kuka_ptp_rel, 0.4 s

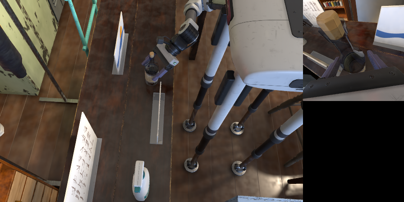R joints -37 61 -89 140 -148 75 48, 41 440 93, -45 67 -59, 84 55 -1, 82. Torso joints 512. Camera -595 391 1048, 46 3 -89, 7 -100 0

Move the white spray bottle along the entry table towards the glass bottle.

PTP_REL {A1 2.77, A2 4.96, A3 7.89, A4 -2.88, A5 20.86, A6 -12.61, A7 -15.78}
